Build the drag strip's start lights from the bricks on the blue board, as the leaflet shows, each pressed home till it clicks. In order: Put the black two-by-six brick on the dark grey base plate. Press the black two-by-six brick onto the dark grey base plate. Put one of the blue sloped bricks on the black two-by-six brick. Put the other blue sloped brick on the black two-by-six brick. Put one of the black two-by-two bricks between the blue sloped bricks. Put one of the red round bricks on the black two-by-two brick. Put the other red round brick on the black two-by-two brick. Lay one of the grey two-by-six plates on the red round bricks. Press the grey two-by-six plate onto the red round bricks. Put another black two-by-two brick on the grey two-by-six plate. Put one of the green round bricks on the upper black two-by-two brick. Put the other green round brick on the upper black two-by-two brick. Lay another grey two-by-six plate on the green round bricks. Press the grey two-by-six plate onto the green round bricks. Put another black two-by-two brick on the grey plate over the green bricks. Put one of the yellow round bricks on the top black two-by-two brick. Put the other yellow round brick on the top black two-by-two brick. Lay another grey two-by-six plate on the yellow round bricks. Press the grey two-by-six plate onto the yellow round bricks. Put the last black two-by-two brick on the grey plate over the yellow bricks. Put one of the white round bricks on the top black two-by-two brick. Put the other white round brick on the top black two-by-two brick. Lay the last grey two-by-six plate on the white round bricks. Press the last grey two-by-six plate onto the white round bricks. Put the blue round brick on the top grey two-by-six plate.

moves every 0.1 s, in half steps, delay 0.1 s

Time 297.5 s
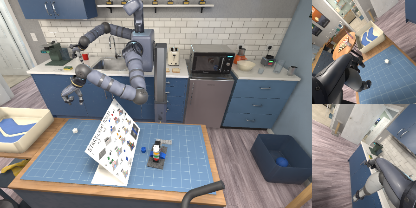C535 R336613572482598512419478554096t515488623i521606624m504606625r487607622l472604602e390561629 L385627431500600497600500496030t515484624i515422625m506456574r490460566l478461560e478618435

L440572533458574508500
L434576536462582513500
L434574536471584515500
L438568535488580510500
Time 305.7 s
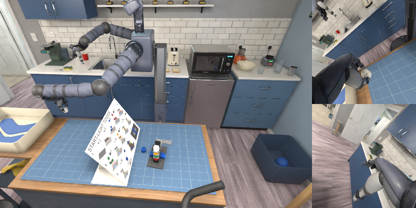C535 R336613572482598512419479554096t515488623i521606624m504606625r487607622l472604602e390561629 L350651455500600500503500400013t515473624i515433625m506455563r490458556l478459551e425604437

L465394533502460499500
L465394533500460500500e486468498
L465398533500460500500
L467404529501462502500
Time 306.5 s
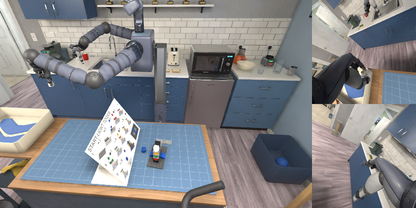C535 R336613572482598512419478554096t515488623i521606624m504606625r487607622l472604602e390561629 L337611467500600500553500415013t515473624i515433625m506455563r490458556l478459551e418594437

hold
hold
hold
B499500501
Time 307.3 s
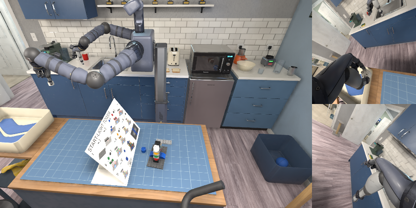C535 R337614569482598511418479553096t515488623i521606624m504606625r487607622l472604602e391561627 L340610464501600501556500417013t514473624i515433625m506455563r490457556l478458551e423594436

L518494491 B458498556
B452497565
R507496499 B448496571
L503498503498498501500 B445496573
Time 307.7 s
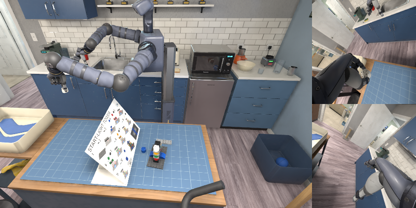C535 R356613544480598508410479538096t515488623i521606624m504606625r487607622l472604602e398561611 L377610441500600501569501428013t513473624i515433625m506455563r490457556l478458551e462594428

L499498506t506463484 B444496573
B445496572
B448497568
B453497562
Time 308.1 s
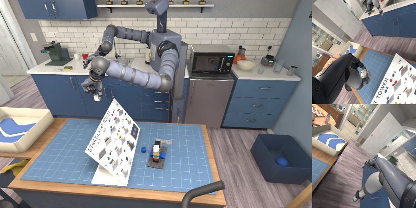C535 R388613517479598504404478517096t515488623i521606624m504606625r487607622l472604602e414561591 L431610422500600500584501446013t514473624i515434625m506455563r490457556l478458551e517594428

R495502504 B459498554
B467498543
R490504503 L490502503 B476499530
L488502502500502497500 B487499517
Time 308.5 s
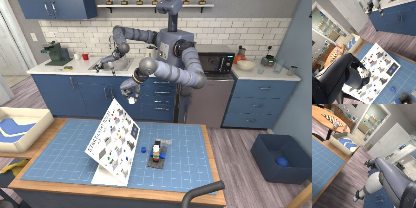C535 R416613502478598500402478501096t515488623i521606624m504606625r487607622l472604602e428561580 L474609415499600500592501461013t514473624i515434625m506455563r490457556l478458551e557594436

R488504502 B496499509
L486502498 B500499517
L492502496 B501499535
R505500496 B500499549
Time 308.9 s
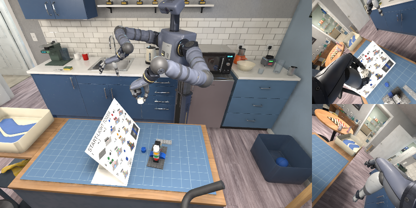C535 R420613499478598499402478497096t515488623i521606624m504606625r487607622l472604602e430561577 L482609415500600500593500464013t514473624i515434625m506455563r490457556l478458551e565594438

B500499551
L514498499 B500499539
B500499520
L488498507
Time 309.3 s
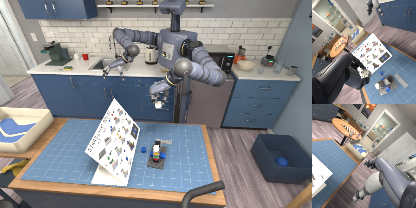C535 R434613482478598496404478483096t515488623i521606624m504606625r487607622l472604602e432561561 L507610407500600501597500477013t514473624i515434625m506455563r490457556l478458551e584594442

R482502509 L481498508
hold
hold
hold
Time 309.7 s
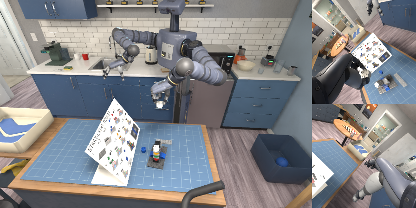C535 R432613482479598496404479483096t515488623i521606624m504606625r487607622l472604602e431561560 L505609408500600500597500478013t514473624i515434625m506455563r490457556l478458551e585594442

hold
R502500499
hold
hold
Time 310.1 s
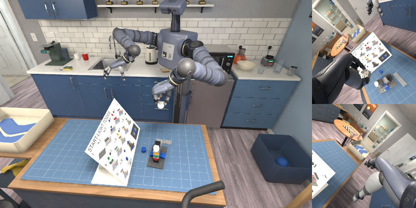C535 R434613481479598496404478482096t515488623i521606624m504606625r487607622l472604602e432561560 L507610407500600501598500478013t514473624i515434625m506455563r490457556l478458551e585594442

L498530501 B500500500
L500564500
L502596499
L499614498
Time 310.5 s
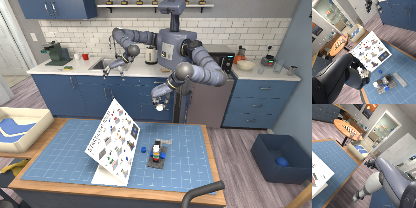C535 R433613482479598496404479483096t515488623i521606624m504606625r487607622l472604602e432561560 L506616407500600500598500478013t514473624i515434625m506455563r490457556l478458551e586596443

L493624501
L491624502
L494622502
L498618501e499534511
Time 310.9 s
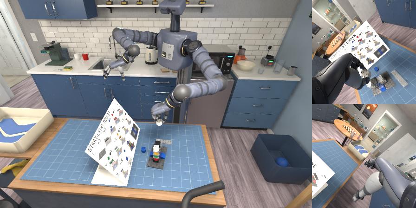C535 R433613482479598496404479482096t515488623i521606624m504606625r487607622l472604602e432561560 L505642407500600501597500478013t514473624i515434625m506455563r490457556l478458551e589605446

L498598501
L500570500
L498536501
L498510501
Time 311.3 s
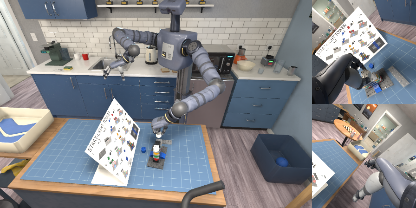C535 R433613482479598496404478482096t515488623i521606624m504606625r487607622l472604602e432561560 L505663407500600501598500478013t514473624i515434625m506455563r490457556l478458551e588611448

hold
hold
hold
hold
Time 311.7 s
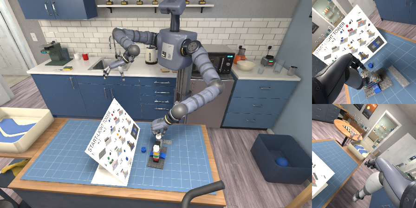C535 R433613482479598496404479482096t515488623i521606624m504606625r487607622l472604602e432561560 L504665407500600500598500478013t514473624i515434625m506455563r490457556l478458551e588612448

hold
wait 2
Lt506463483
L500504503
L501514504499496498500
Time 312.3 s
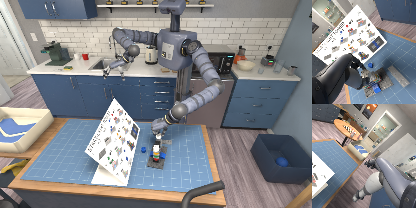C535 R433613482479598496404479482096t515488623i521606624m504606625r487607622l472604602e432561560 L504665407500600500598500478013t515473624i515434625m506455563r490457556l478458551e588612448

L501524504499494498500
L500528503
L497524500
L499516496
